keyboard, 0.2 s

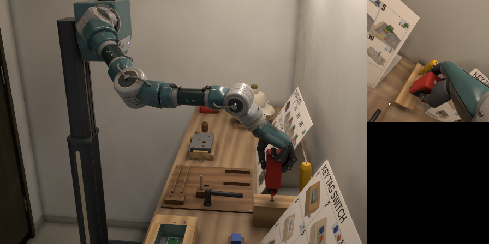R 244 515 1031, -1 100 1, 99 1 -16, 36, tips 15 20 124, 24 71 125, 6 72 125, -10 40 59, -21 40 53. Base. Camera 693, -1 35 94, 100 2 0

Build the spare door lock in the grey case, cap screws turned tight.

> d1 r7 x15
